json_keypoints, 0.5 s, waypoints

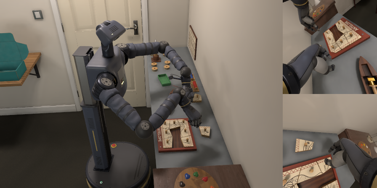R 582 -177 906, -1 0 -100, 86 -51 -1, 15, tips 15 26 125, 15 68 125, 7 43 74, -10 40 66, -21 39 60. L 516 52 874, -3 -2 -100, -21 98 -1, 14, tips 15 -26 124, 15 -67 125, 7 -44 74, -10 -40 66, -21 -39 60. Base. Camera 527 -1388 1976, -17 80 -57, 98 17 -5
{"right": {"points": [583.1, -177.0, 1026.2, 567.4, -167.8, 906.3, 597.2, -185.3, 906.1], "thumb": [15.4, 25.8, 124.8], "index": [15.2, 67.5, 125.3], "middle": [6.5, 43.1, 74.0], "ring": [-9.8, 39.9, 65.8], "little": [-21.5, 38.7, 59.8]}, "left": {"points": [519.7, 54.1, 994.3, 512.3, 68.6, 874.2, 519.4, 35.3, 874.6], "thumb": [14.8, -26.4, 123.9], "index": [15.3, -66.9, 125.1], "middle": [6.6, -44.0, 74.1], "ring": [-10.0, -40.3, 66.2], "little": [-21.1, -39.1, 59.6]}, "base": [0.0, 0.0, 0.000]}

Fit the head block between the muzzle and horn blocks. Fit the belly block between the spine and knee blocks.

{"right": {"points": [657.0, -107.4, 984.3, 647.6, -92.1, 864.4, 665.7, -121.8, 864.3], "index": [14.9, 66.9, 124.9], "middle": [6.5, 43.2, 74.2], "ring": [-9.9, 39.9, 65.5], "little": [-21.3, 38.7, 59.8]}, "left": {"points": [548.8, 119.7, 994.8, 533.6, 129.4, 874.9, 559.3, 106.8, 874.7], "thumb": [15.0, -26.2, 124.0], "index": [15.2, -67.0, 125.1], "middle": [6.6, -44.0, 74.2], "ring": [-10.0, -40.3, 66.3], "little": [-20.8, -39.1, 59.7]}}
